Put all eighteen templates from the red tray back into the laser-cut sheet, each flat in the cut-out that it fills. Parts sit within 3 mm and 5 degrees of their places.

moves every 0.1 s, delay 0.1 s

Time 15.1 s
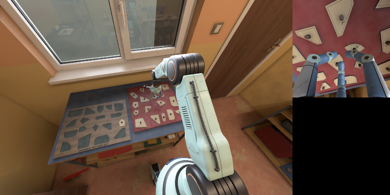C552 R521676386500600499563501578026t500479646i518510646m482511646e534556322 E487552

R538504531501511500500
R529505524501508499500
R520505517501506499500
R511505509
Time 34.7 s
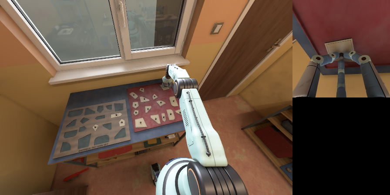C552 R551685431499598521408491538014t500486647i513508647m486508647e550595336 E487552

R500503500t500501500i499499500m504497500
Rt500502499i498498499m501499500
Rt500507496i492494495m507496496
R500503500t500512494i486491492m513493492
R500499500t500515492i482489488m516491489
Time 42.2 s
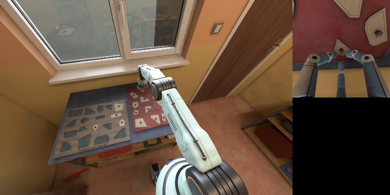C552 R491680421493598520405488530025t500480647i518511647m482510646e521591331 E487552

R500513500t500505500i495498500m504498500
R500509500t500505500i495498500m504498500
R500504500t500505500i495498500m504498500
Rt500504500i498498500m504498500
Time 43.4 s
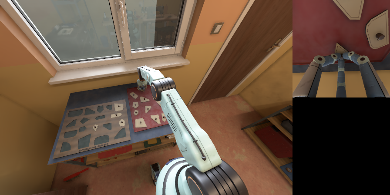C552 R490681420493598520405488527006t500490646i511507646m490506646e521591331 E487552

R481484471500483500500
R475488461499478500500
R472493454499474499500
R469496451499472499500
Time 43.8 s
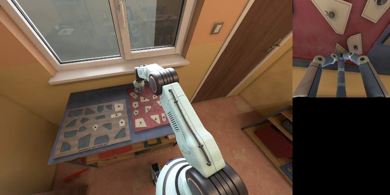C552 R480676406488598517401488500006t500490646i510507647m490505646e518574326 E487552

R468499451499472500500
R468500450499471500500
R469500451499471500500
R469500451499472500500
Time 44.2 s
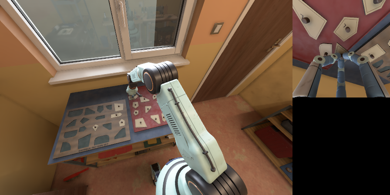C552 R466675384483598510410488458006t500490646i510507647m490505646e512562318 E487552

R468501452499472500500
R471501456499474500500
R476501463499478500500
R482501472499484500500
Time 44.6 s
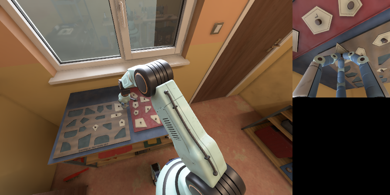C552 R453675364480598501434488426006t500490646i510507647m490505646e506556311 E487552

R487502479499488500500
R492502488500493500500
R496501495500497501500
R499500499
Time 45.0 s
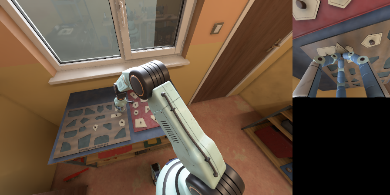C552 R448676356480598498446488416006t500490646i510507647m490505646e502555308 E487552

hold
hold
Ri484489490m514493492 B500501500
B500504500
B500508500
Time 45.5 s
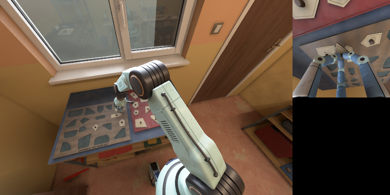C552 R448676356480598498447487416006t500490646i511507647m490506646e502555308 E487552

B500512500
B499517501
B499521501
B500524500
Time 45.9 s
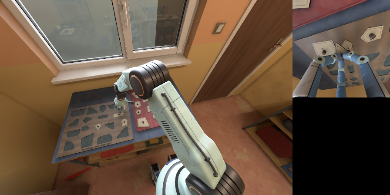C552 R448676356479598498447487417006t500490646i511507647m490506646e503555308 E487552

B500526500
B500529501
B500532501
B499534501
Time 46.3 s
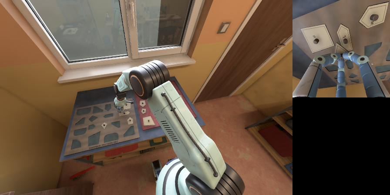C552 R448676356480598498447487417006t500490646i511507647m490506646e504555308 E487552

B499535501
B499537501
B500537501
B500538501
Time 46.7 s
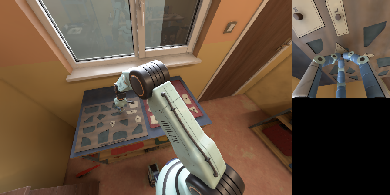C552 R448676356480598498447487417006t500490646i511507647m490506646e502555308 E487552

B500538501
B499537501
B499536501
B499534501
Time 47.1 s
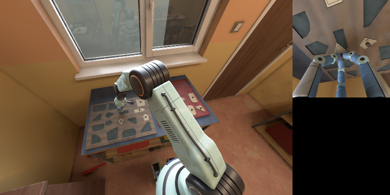C552 R448676356480598498446487417006t500490646i511507647m490506646e505555308 E487552

B500532501
B500530500
B500527500
B500524501
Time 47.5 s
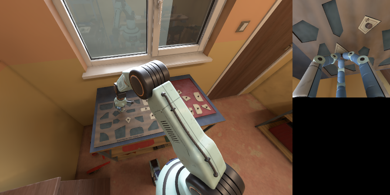C552 R448676356480598498446487417006t500490646i511507647m490506646e504555308 E487552

B500520501
B499516500
B499513500
B500509500
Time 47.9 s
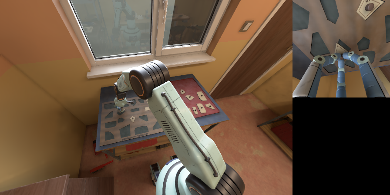C552 R448676356480598498446487417006t500490646i511507647m490506646e503555308 E487552

hold
hold
hold
hold
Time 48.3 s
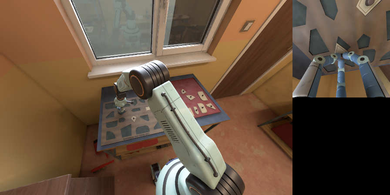C552 R448676356480598498446487417006t500490646i511507647m490506646e502555308 E487552

hold
hold
hold
R500503499500501498500
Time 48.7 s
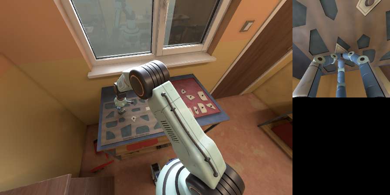C552 R448676356480598498447487417006t500490646i511507647m490506646e502555308 E487552

R499506499500502497500
R498510499500502496500
R499512499500501497500
R500511499500501498500t501513493
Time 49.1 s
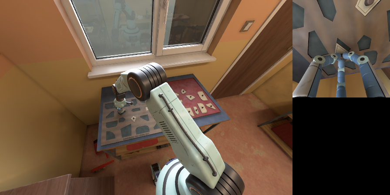C552 R448679355484599498444489418006t500490646i511507647m490506646e501558308 E487552

R500507500
hold
R500501499
hold
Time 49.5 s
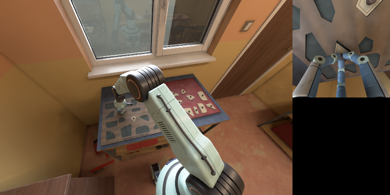C552 R448682355485599498443490418006t500490646i511507647m490506646e499560309 E487552

hold
hold
R499502501500500499500
R499505501
R500506500
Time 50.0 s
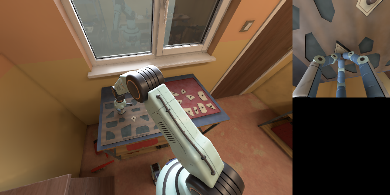C552 R447682355486599498443491418006t500490646i511507647m490506646e499560309 E487552

R501505500
R500505500
R500505500
R500503500
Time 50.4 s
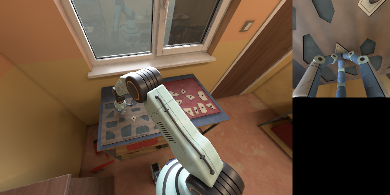C552 R447685355486599498443491418006t500490646i511507647m490506646e498562309 E487552

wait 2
R500502500t501506497i491494495m507496496
Rt500499500i500499500m501500500
Rt500498500i502501500m498501500
R500501500t500496500i504502500m497502500
R500496500t500491500i507504500m493504500
R501490500t500489500i508504500m492504500
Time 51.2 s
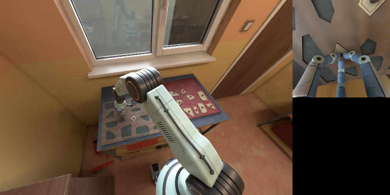C552 R448685355486599498443491418012t500487646i513508646m488507646e498562309 E487552

R505485501500501499500t500493500i505502500m495503500
R512483503500503499500t500498500i502500500
R524486506500507500500
R537488509500511500500
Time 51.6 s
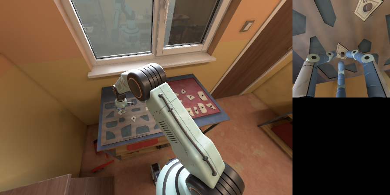C552 R451679356487599499440491420027t500479646i519511646m482511646e501558308 E487552

R549493512500514500500i499500500
R557496514500516499500
R561499515499518499500
R562500515499518499500
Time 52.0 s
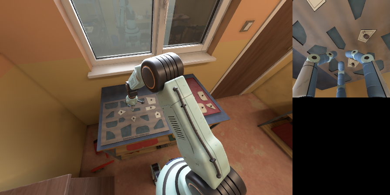C552 R474676362487599502424491436026t500479646i518511646m482511646e512550310 E487552

R561500515500518499500
R561500515500518498500
R562500515500518498500
R561500514500517499500
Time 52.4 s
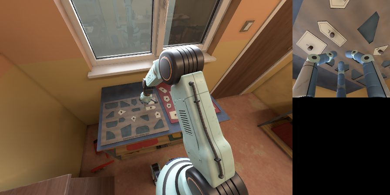C552 R501676368489599505409492459026t500479646i518511646m482511646e525546313 E487552

R562500515500518499500
R562500515500518498500
R561500515500518498500
R562500516501518499500
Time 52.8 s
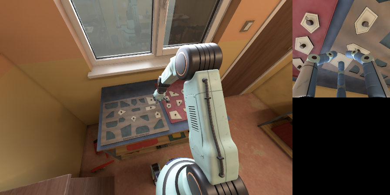C552 R528676374492599507401493485026t500479646i518511646m482511646e538545316 E487552

R561500515501517499500
R561500515500518498500
R561501515500518498500
R560501515500517499500
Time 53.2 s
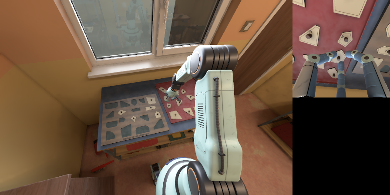C552 R552676380495599509401494509026t500479646i518511646m482511646e551547318 E487552

R562500515501518499500
R562500515501518498500
R561500515501518498500
R561500515501518499500
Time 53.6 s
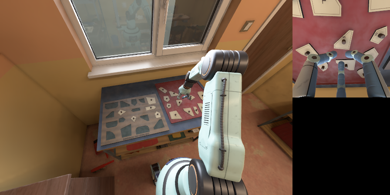C552 R579676387499599511407495535026t500479646i518511646m482511646e564552321 E487552

R561500515501518499500
R562500516501518498500
R561500516501518498500
R560500515501517498500
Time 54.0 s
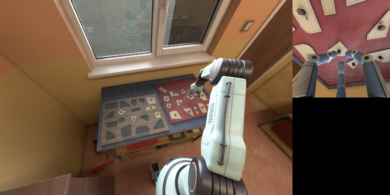C552 R607676393503599511420496559026t500479646i518511646m482511646e577560323 E487552

R555502513501516499500
R549503512501514499500
R536504509501510499500
R525505507501507499500
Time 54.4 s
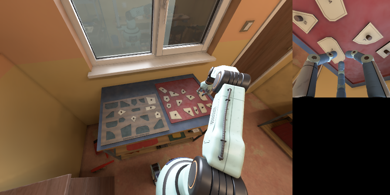C552 R633677399508599510438497578026t500479646i518511646m482511646e589575324 E487552

R514504505501505499500
R507503503
hold
hold
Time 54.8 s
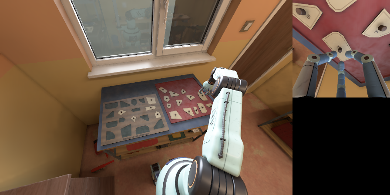C552 R639678401509599510442497582026t500479646i518511646m482511646e592583325 E487552

hold
R501505498
R502510497t500504500i496498500m503498500
R502514498
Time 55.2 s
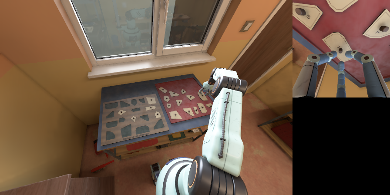C552 R639680400509599511442497582026t500479646i518510646m482511646e593583325 E487552

R501515498i496497500
R501512499t500504500i496497500m503498500
R501507500i496497500m503498500
R500504500t500504501i496498500m503498501
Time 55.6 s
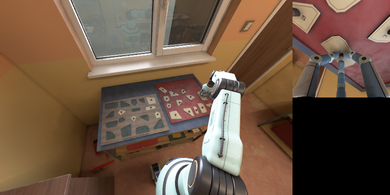C552 R640685400509599511442497582016t500484646i513507647m485509646e593586325 E487552

Rt500504500i495498500m504498500
Rt500504500i496498500m504498500
Rt500500499i501500500m503499500
Rt500505497i495497496m507496496
R500498500t500510495i489493493m512493492
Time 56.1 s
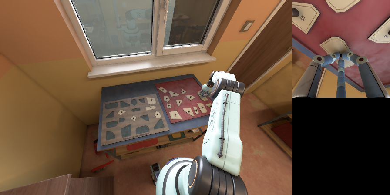C552 R639685400509599511442497582009t500487647i509506647m488507647e593587325 E487552

R499492500t500514493i484491490m516490489
R494485499500499500500t500513494
R487482498499497500500t500512494m515491491
R475482497499495499500
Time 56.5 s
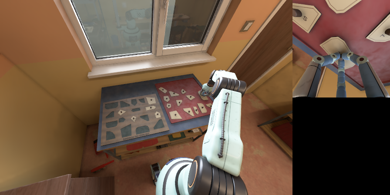C552 R639683400509599511442497581007t500488646i509505646m489507646e593584325 E487552

R461485495500492500500
R447488493500488500500
R438492491499486500500
R436497491499486500500
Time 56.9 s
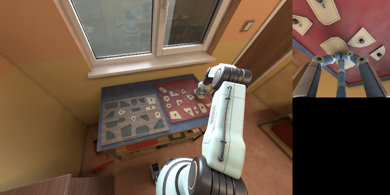C552 R622676398508599512432497573006t500488646i508505645m489507646e583568324 E487552

R434499491500485500500
R434500491499485500500
R434500490499485500500
R434500491499485501500
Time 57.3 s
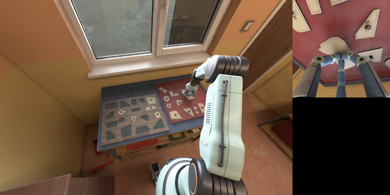C552 R597675394507599513419498559006t500488646i508505645m489507646e569556323 E487552

R434500491499486501500
R435500491499486501500
R435500491500485500500
R434500491500485500500i487494492m515489490
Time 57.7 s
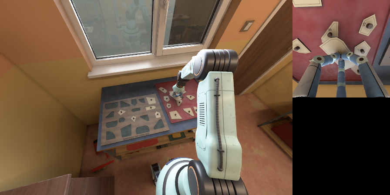C552 R565675390503599513407498537006t500488646i507504645m489507646e555551321 E487552

R436500491499486501500t500510495i491496495m512488492
R436499492499486501500t500508496i493497496m509489493
R434500491499485501500
R434500491499485501500
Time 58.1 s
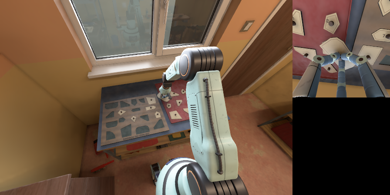C552 R536675387501599513401499516006t500488646i507504645m489508646e541549319 E487552

R436500492500486500500t500510495m511489492
R435500492500485500500i492497496m512489492
R434500491499485501500m512488492
R436500491499486501500t500511494i491496495m512488491
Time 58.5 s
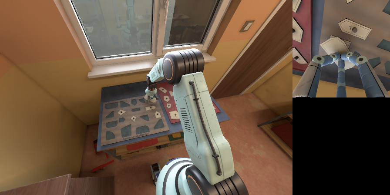C552 R507675383498599512400499493006t500488646i507504645m489507646e527550317 E487552

R435500491500486501500t500512494m513487490
R435500492500485501500
R436500491500485501500i490496495m514487490
R434500491500485501500t500513493i490495494m515486489
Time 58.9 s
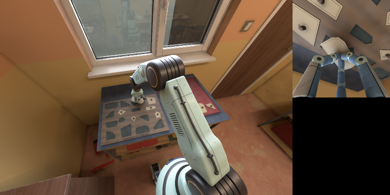C552 R482675379496599511403499474006t500488646i506504645m488507646e514555315 E487552

R434500491499486501500
R435501492499486500500m514486489
R435502492500486501500
R440505492500486501500
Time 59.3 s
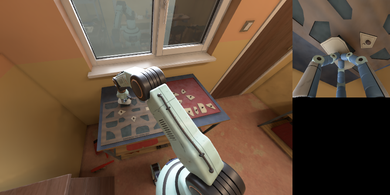C552 R453675376493599508411498454006t500488646i506503645m488507646e500566313 E487552

R449508493500488501500
R461510495500491501500
R473511498500494501500
R484509499
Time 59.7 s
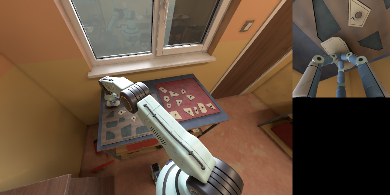C552 R427678372492599506423497436006t500488646i506503645m488506646e489583310 E487552

R493507500500499500500i491496495m514485489
R498503500501499501500
hold
hold
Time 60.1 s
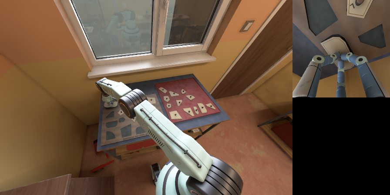C552 R423682372491599506425497434006t500488646i506504645m488506646e486590310 E487552

hold
R500500500500497498500t499513493i492496496m515486489
R501500499500493497500
R501500498499492497500
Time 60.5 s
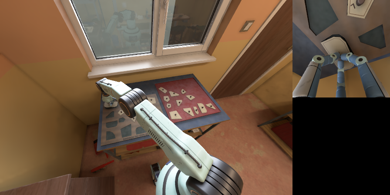C552 R423681372492599506426498432006t500488646i506504645m488506646e486591310 E487552

R501500499499493498500
R500500499500496498500
R500500499t499513493i493496496
hold
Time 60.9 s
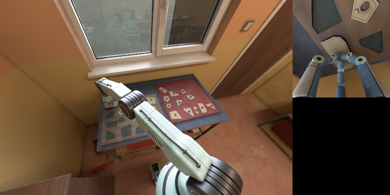C552 R423681371494600504433499426006t500488646i506504645m488506646e486593310 E487552

hold
hold
R500503500501500499500
R500505500502500498500t499513493i494497496m516486488
R500506500
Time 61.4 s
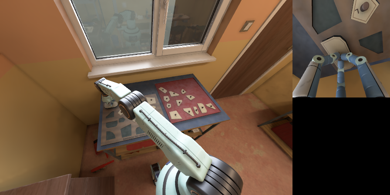C552 R423682371495600505433501426006t500488646i506504645m488506646e485594309 E487552

R500505500t499513493
R500505501t499513493i495497497
R500505501t499514493
R500505500t499514493
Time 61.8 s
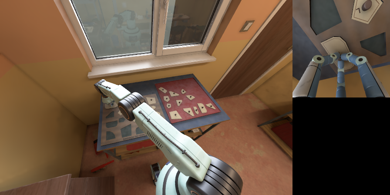C552 R423684371497600507433503426006t500488646i506504645m488506646e485596309 E487552

Rt499513493
R500501500t499513493
Rt499513493
Rt499513493
Rt499508496i497498499m510491494
R500502500t500501499i499500500m502498499
Rt500498500i501501500m499501500
Rt500496500i503502500m497502500
R500499500t500493500i509505500m494503500
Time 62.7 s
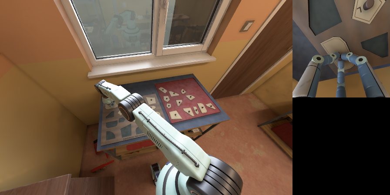C552 R423686371497600507433503426008t500487646i507504646m487507647e485597309 E487552

R500493500t500491501i510506501m493504500
R502487500t500494500m496503500
R507484501t500498500m499501500
R516483503t500501500
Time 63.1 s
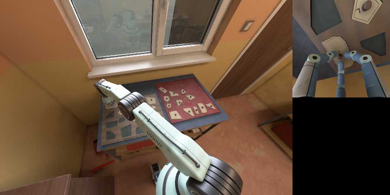C552 R424683371497600506433503426025t500478647i516510646m481510647e485594309 E487552

R529485505i501500500
R541489507499500499500
R554494509
R561497510499500499500
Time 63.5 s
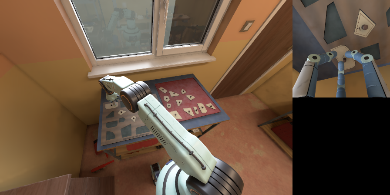C552 R435677373497600506433503426026t500479647i518510646m481511647e491578311 E487552

R564498510499500499500
R565500511
R563500511499500499500
R563500511498500499500
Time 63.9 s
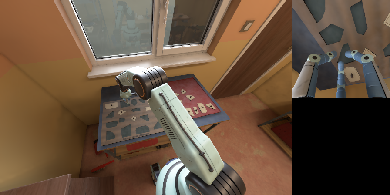C552 R463676378497600505433502426026t500479647i518510646m481511647e505564315 E487552

R563500510
R565500510499500498500
R563500511
R564500511499500499500
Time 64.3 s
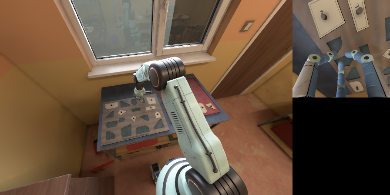C552 R491676382498600503433501425026t500479647i518510646m481511647e519557319 E487552

R564500511
R563500511499500499500
R564500511
R562501510499500498500
